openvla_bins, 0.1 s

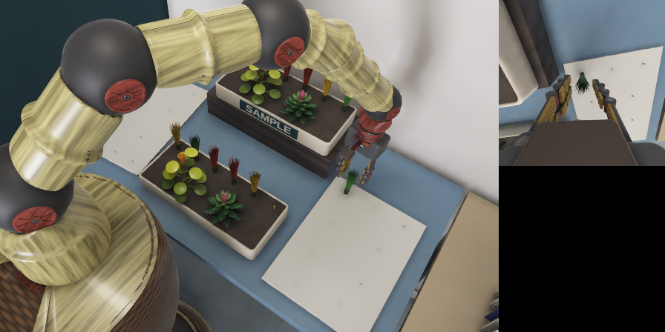R 277 22 1161, -3 58 81, 73 57 -38, 47. Base. Camera 1053, 3 -58 -82

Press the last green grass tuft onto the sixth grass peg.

128 128 128 128 128 128 14 128 128 128
